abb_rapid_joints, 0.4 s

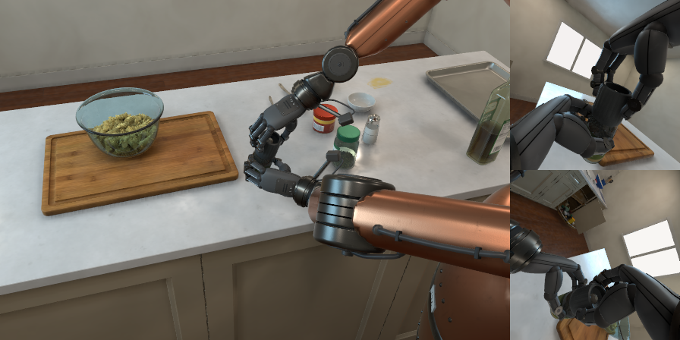R joints 27 58 26 97 -29 0 -60, 580 -119 182, 29 -4 -95, 49 86 11, 40, tips 12 12 104, 18 64 105, 3 65 105, -11 60 102. L joints 4 107 28 72 -14 -82 29, 598 -121 130, 75 -64 -17, -66 -72 -19, 39, tips 12 -13 104, 18 -64 106, 4 -65 105, -11 -63 102. Torso joints 382. Camera 250 555 765, 36 -66 -66, -87 -49 2
T_ROB_R: MoveAbsJ [27.0,58.0,25.9,96.7,-29.3,0.0,-59.9], vmax, fine, tool0;
T_ROB_R: g_MoveTo 39.9;
T_ROB_R: Set_thumb [12.0,12.0,104.5];
T_ROB_R: Set_index [18.2,63.7,105.5];
T_ROB_R: Set_middle [3.5,65.3,105.5];
T_ROB_R: Set_ring [-10.5,59.7,101.8];
T_ROB_L: MoveAbsJ [4.0,107.0,28.1,72.2,-13.6,-81.7,28.8], vmax, fine, tool0;
T_ROB_L: g_MoveTo 38.6;
T_ROB_L: Set_thumb [12.1,-13.0,104.5];
T_ROB_L: Set_index [17.8,-63.8,105.5];
T_ROB_L: Set_middle [3.7,-64.6,105.5];
T_ROB_L: Set_ring [-10.7,-63.1,101.9];
Set_torso [381.9];

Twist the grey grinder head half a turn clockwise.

T_ROB_R: MoveAbsJ [9.8,55.7,8.6,109.2,9.6,-38.8,-45.3], vmax, fine, tool0;
T_ROB_R: g_MoveTo 24.8;
T_ROB_R: Set_thumb [14.7,32.4,100.5];
T_ROB_R: Set_index [17.1,53.3,103.5];
T_ROB_R: Set_middle [3.4,58.0,103.6];
T_ROB_R: Set_ring [-10.3,58.2,101.8];
T_ROB_L: MoveAbsJ [4.0,107.2,28.1,72.1,-13.8,-81.9,29.0], vmax, fine, tool0;
T_ROB_L: g_MoveTo 23.6;
T_ROB_L: Set_thumb [14.9,-37.5,98.5];
T_ROB_L: Set_index [17.7,-50.5,102.0];
T_ROB_L: Set_middle [4.1,-55.8,103.4];
T_ROB_L: Set_ring [-10.4,-59.8,101.4];
